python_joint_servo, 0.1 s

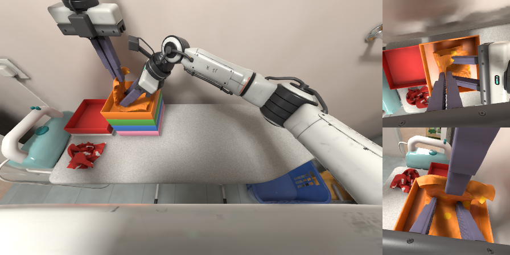R joints 75 -1 -71 66 -87 57 147, 501 239 1018, 0 77 -64, 100 0 0, 44. L joints 111 39 -94 84 -75 102 -135, 505 230 1104, 0 2 -100, 0 -100 -2, 4. Torso joints 383. Base. Head 0 55. Camera 142 0 1341, 57 0 -82, 0 -100 0
right.servo_j([1.304, -0.022, -1.234, 1.160, -1.522, 0.987, 2.573])
right.gripper.move(0.044)
left.servo_j([1.945, 0.681, -1.640, 1.460, -1.310, 1.783, -2.349])
left.gripper.move(0.004)
torso.move(0.383)
base.move(0.000, 0.000, 0.000)
head.move(0.001, 0.959)

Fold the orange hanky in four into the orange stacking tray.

right.servo_j([1.304, -0.024, -1.236, 1.157, -1.524, 0.988, 2.573])
left.servo_j([1.949, 0.654, -1.647, 1.456, -1.318, 1.792, -2.330])
left.gripper.move(0.000)
head.move(-0.001, 0.958)
